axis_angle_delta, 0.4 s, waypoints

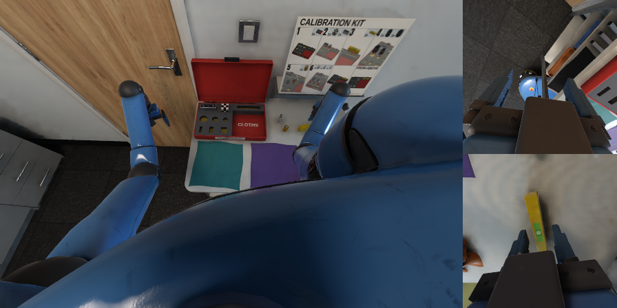R 387 -622 56, 1 0 -100, 98 -22 0, 44. L 632 147 116, 0 0 -100, 0 -100 0, 94. Base. Head -22 66. Camera 85 -23 775, 38 -15 -91, -37 -93 0

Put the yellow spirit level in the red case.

right position: -0.1 0.0 -2.7; rotation: -0.99 0.05 -0.15 0.2
left position: 0.0 0.0 0.0
base: 0.0 0.0 0.0
